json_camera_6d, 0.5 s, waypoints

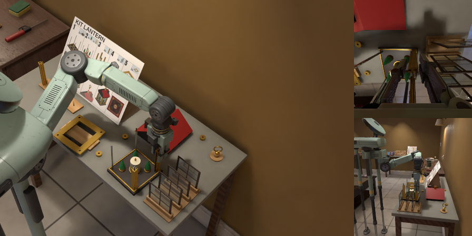R -70 131 1702, -9 65 75, 73 56 -40, 30. Base. Camera 1504, 8 -65 -75
{"arm": {"position": [-0.070, 0.131, 1.702], "rotation": [0.682, -0.511, 0.523, 0.726, 0.557, -0.403], "gripper": 0.030}, "base": [0.000, 0.000, 0.000]}

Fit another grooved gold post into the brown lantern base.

{"arm": {"position": [-0.067, 0.109, 1.676], "rotation": [0.688, -0.505, 0.521, 0.721, 0.561, -0.407], "gripper": 0.030}, "base": [0.000, 0.000, 0.000]}
